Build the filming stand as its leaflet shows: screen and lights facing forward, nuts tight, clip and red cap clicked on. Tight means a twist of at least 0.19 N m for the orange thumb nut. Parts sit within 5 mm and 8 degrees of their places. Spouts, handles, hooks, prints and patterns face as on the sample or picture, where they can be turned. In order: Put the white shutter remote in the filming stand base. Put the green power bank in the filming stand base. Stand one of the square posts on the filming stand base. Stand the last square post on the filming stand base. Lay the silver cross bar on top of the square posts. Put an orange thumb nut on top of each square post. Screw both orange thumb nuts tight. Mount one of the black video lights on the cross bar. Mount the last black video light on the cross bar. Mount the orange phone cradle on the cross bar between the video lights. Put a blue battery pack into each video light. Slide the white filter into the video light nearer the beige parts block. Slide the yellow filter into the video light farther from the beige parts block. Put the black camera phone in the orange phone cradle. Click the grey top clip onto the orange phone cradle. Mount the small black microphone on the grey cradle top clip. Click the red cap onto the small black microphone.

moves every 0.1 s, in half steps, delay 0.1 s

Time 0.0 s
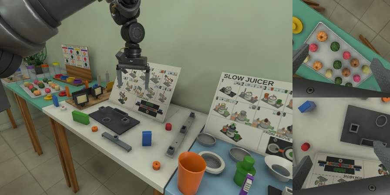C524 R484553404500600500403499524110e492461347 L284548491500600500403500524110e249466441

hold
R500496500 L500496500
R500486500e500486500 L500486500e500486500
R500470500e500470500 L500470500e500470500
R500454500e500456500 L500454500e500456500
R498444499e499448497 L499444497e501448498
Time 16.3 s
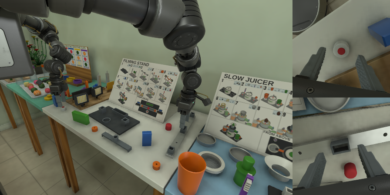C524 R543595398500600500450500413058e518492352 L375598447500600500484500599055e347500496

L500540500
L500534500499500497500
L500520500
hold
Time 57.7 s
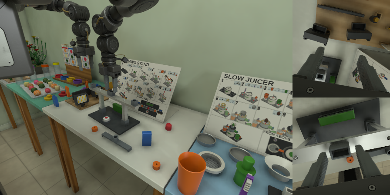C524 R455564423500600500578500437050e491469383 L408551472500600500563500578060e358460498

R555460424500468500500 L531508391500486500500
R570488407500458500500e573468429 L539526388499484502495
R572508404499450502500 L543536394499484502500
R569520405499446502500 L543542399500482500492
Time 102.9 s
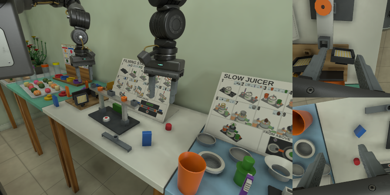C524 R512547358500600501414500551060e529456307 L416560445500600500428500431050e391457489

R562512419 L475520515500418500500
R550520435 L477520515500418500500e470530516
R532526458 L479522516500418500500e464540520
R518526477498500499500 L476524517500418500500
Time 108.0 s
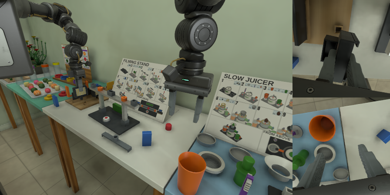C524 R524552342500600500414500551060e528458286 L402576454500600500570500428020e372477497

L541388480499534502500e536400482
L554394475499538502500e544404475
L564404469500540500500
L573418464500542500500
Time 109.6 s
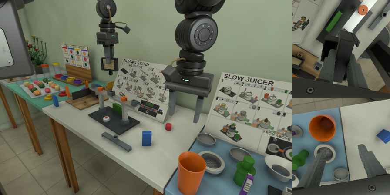C524 R524552342500600500414500551060e528458286 L457532424500600500470500405020e417439464

L591524422499540497500e573518406
L586536420499536497500
L580544423501532498500
L563552435501524498500
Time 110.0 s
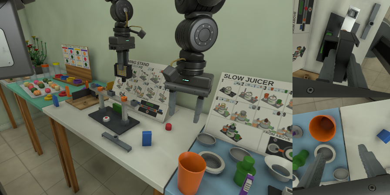C524 R524552342500600500414500551060e528458286 L475536409500600500445500416020e431442446

L547554449500516500500
L525550472
L511538487
L503522499
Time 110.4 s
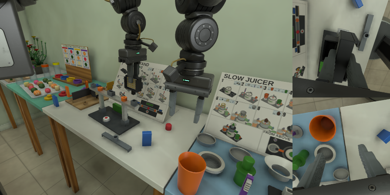C524 R525552342500600500414500551060e528458286 L485546398500600500435500424020e440451432

L500508500
hold
hold
hold
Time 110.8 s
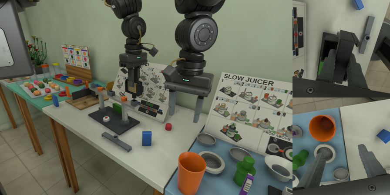C524 R524552342500600500414500551060e528458286 L485549398500600500436500423020e441453432

hold
hold
L496498503
hold
hold
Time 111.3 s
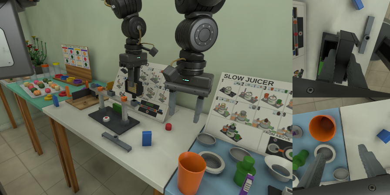C524 R524552342500600500414500551060e528458286 L485549398500600500436500423020e441453432

L500500500
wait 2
L498506499498500499500
L498512499
L500516500
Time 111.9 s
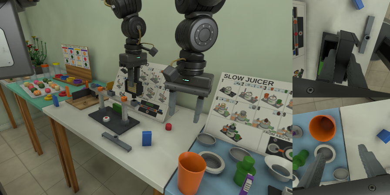C524 R524552342500600500414500551060e528458286 L485549398500600500436500423020e440453432

L500518500
L500518500
L500520500
L500524500
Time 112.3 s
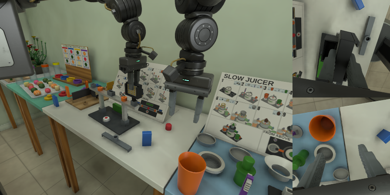C524 R524552342500600500414500551060e528458286 L485553398500600499436500423020e441456433

L500526500
L500518500
hold
hold
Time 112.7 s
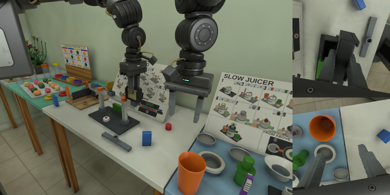C524 R524552342500600500414500551060e528458286 L485557398500600499436500423020e442459432

hold
L499502502500500500515
hold
hold
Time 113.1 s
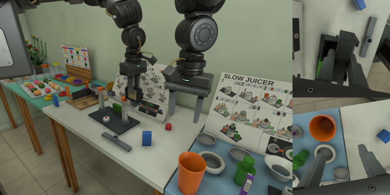C524 R524552342500600500414500551060e528458286 L485557398500600500436500423030e442459432

L498500499
R494490504 L498488499
R487476509500498500500 L498466499
R469486523500490500500 L494442508501498498500
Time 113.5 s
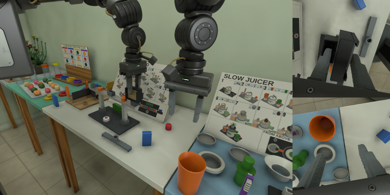C524 R524551342500600500414500551060e528458287 L485556398500600500436500423035e442459432

R445520535500478500500 L484426519501494498500
R428556547500468500500 L466432541500484500500
R428574556499462502500e514538594 L446450569497472501500
R437580560499460502500e510544603 L431476591497462501503e445478600
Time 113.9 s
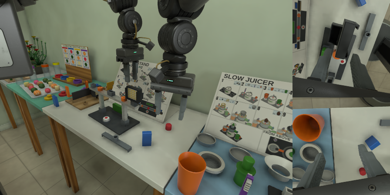C524 R514556349500600500407500538060e530459295 L481544402501600500441501419035e438450437

R444582564500458500500 L421494602499454502500e437488605
R453578568500460500500 L420506599499450502505
R458578573502460501500 L419514596499444502500
R468572574502466501500 L420518595500440500505
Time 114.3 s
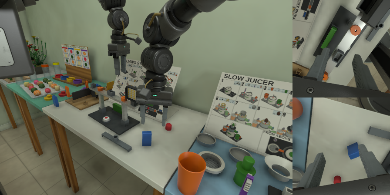C524 R503572362500600499401500511060e531469315 L466543422501600499469499405042e426447457

R477562569502474501500 L422524595502438501500
R486550556501484498500 L424528596501436503504
R492538539 L424530596499434502500e418522571
R497524521500496500500 L423534594499434502500
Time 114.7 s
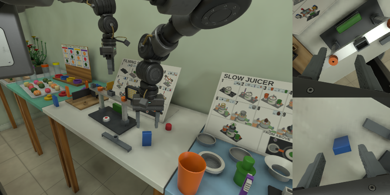C524 R499584374500600500400500495060e528479331 L452547440501600500510500401051e412451475

L424536592500436500500
L425540590502438501500
L427542591502438501500
L427548591500440500500
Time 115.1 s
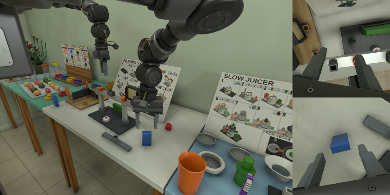C524 R499586376499600500400499494060e527482334 L437555458501600500551500414051e394457488

R500500500 L429552590500446500500e411536537
L431558586500450500500
L435562582500456500500
L442566572500464500500
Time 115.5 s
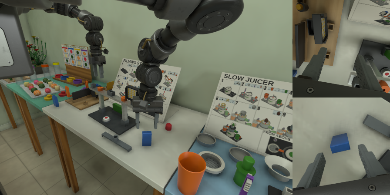C524 R499586376499600500400499494060e527482334 L424565476501600500579499438051e376464496

L454568558502474501500
L470560539502484501500
L484550519
L495530506
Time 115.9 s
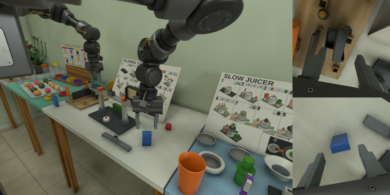C524 R499586376499600500400499494060e527482334 L415578486500600500588500452051e366473498

L497516501
hold
hold
hold
hold
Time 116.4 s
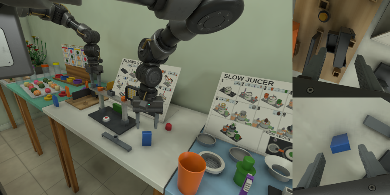C524 R499586376499600500400499494060e527482334 L415581487500600500588500452051e366476498

hold
L501498498
hold
hold
L501500498
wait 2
L500516500
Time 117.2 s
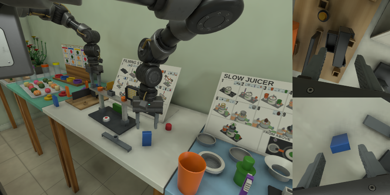C524 R499586376499600500400499494060e527482334 L415580486500600500588500452051e366476498

L500532500
L500542500e512524497
L501540503e512520497
L500536500
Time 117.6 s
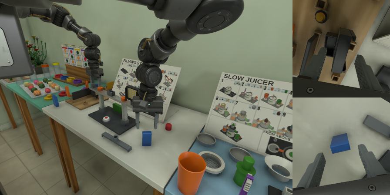C524 R499586376499600500400499494060e527482334 L415586486500600500588500452051e368479498

L500528500
hold
hold
L500500500
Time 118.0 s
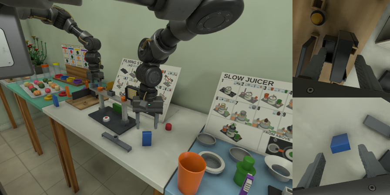C524 R499586376499600500400499494060e527482334 L415591486500600500588500452051e369482497

L500500500500500500465
hold
hold
hold
hold
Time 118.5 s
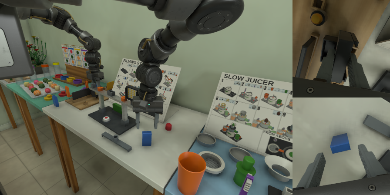C524 R499586376499600500400499494060e527482334 L415591486500600500588500452020e369482497

hold
hold
L500500500500500500495
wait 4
L500482500
L498462499
L500444496500506500500
L501436489500516500500
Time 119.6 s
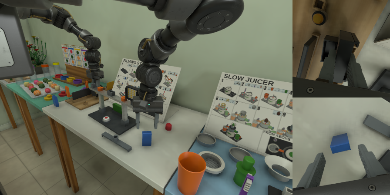C524 R499586376499600500400499494060e527482334 L415588487500600500588500452020e368481498

L505426476500540500500
L509422464500560500500e508440497
L513428455500574500500
L511436454499576502500
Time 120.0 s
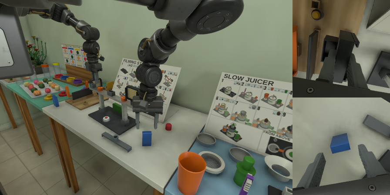C524 R499586376499600500400499494060e527482334 L416575482501600500574500433020e367471498

L511444454499578502500
L510448456500578500500
L511450454500578500500
L510452456500576500500e524458487
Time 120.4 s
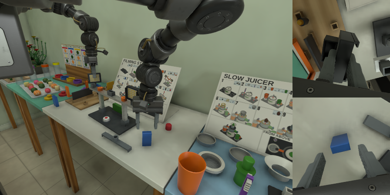C524 R499586376499600500400499494060e527482334 L418563474500600500531500405020e371463497

L510454452499576502500e529456485
L512454448499578502500e529458485
L515452443500576500500e536460480
L515454438500572500500
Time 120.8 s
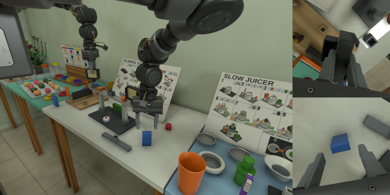C524 R499586376499600500400499494060e527482334 L420554465500600500479500402020e376455494

L515464434500564500500
L516478436500552500500
L510502456499530502500
L506516478497512501500
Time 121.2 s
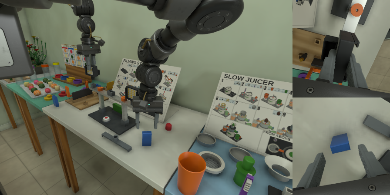C524 R499586376499600500400499494060e527482334 L423547452500600501440501420020e385449490

L501518494498502499500
hold
hold
hold
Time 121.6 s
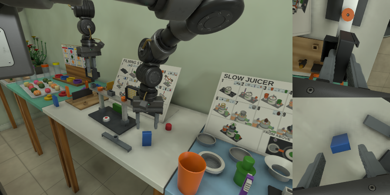C524 R499586376499600500400499494060e527482334 L424549450500600500436500424020e388451489

hold
L501506498
L500512500
L499518502499500502500
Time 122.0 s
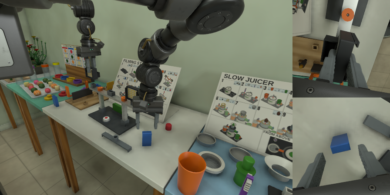C524 R499586376499600500400499494060e527482334 L424549449501600500436500423020e388451489

L499518502
L498518499
L499520497
L501524498
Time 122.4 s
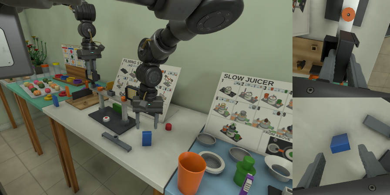C524 R499586376499600500400499494060e527482334 L424553450500600500436499423020e389454489

L500526500
L500516500
hold
hold
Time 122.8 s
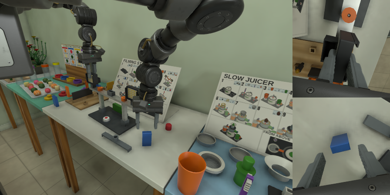C524 R499586376499600500400499494060e527482334 L424557450500600500436500423020e390457490

hold
hold
L500502500500500500515
hold
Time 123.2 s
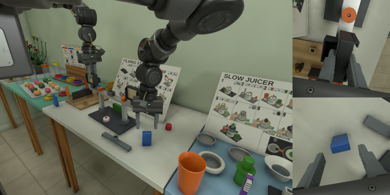C524 R499586376499600500400499494060e527482334 L424557449500600500436500423020e390457490

hold
hold
L500490500e499484497
L500470500
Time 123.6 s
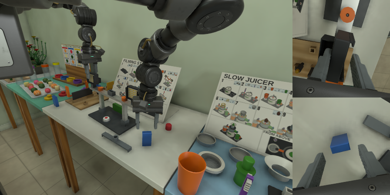C524 R499586376499600500400499494060e527482334 L424557449500600500436500423035e390457490

L496446505500498500500
L486428511500492500500
L466442528500476500500
L442478554500458500500
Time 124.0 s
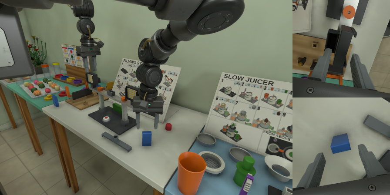C524 R499586376499600500400499494060e527482334 L422547451500600500438500421035e386450489

L427518576500442500503e395516533
L426542582500432500500e396536531
L431554578500426500506e403544526
L434560570502422501500
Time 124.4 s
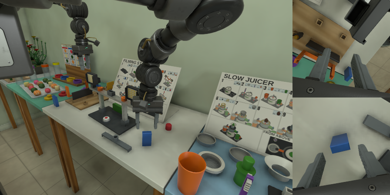C524 R499586376499600500400499494060e527482334 L409550465500600500474500404041e368451495

L440562564502420501500e416564517
L441568560502420501500e416576512
L441572558500422500500e427568504
L439578557500422500500e429566499
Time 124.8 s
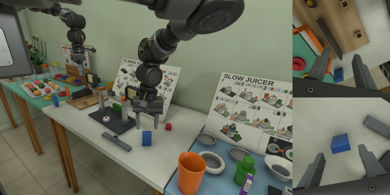C524 R499586376499600500400499494060e527481334 L398563477500600500526500404041e350463498

L441584553500424500500e430566497
L442592545502430501500
L449588535503442499500
L462582524503456499500
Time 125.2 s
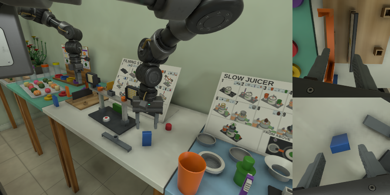C524 R499586376499600500400499494060e527482334 L386580487499600500569500428041e338476498

L475568515501474498500
L488550505500488500500
L496530503
hold
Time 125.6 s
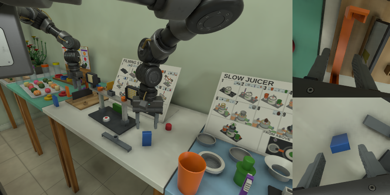C524 R499586376499600500400499494060e527482334 L382592490500600500580500440041e335483497

L500502500
hold
hold
L500514500
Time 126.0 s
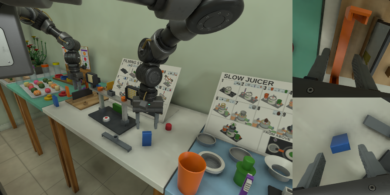C524 R499586376499600500400499494060e527482334 L382593490500600500580500440041e335484497

L500530500
L501536498
L501530498
L500518500501500498500
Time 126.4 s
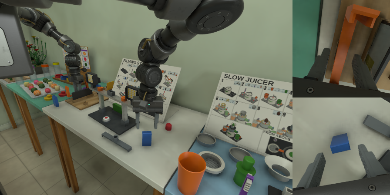C524 R499586376499600500400499494060e527482334 L382598490500600500580500440041e337487497

hold
hold
L501498498500500500473
hold
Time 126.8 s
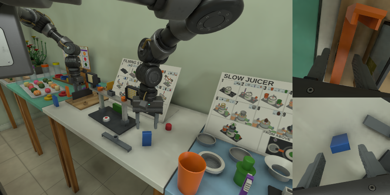C524 R499586376499600500400499494060e527482334 L382600490500600500580500440041e337488497

hold
L500500500
hold
hold
L500500500500500500495
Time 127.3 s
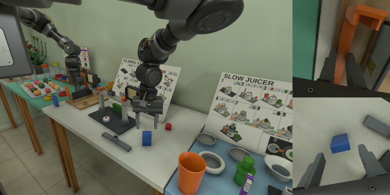C524 R499586376499600500400499494060e527482334 L382600490500600500580500440018e337488497

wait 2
L500482500
L500462500
L500442500e486462502
L501428498500504500500e482458500
L505410494500514500500e479456498
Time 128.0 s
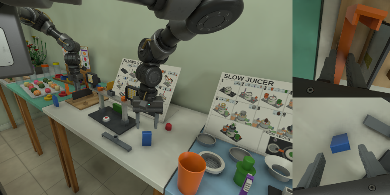C524 R499586376499600500400499494060e527482334 L382594490500600500580500440018e335484497

L511396487500522500500e483450498
L520390481500530500500
L528390474499536502500
L539396466499540502500
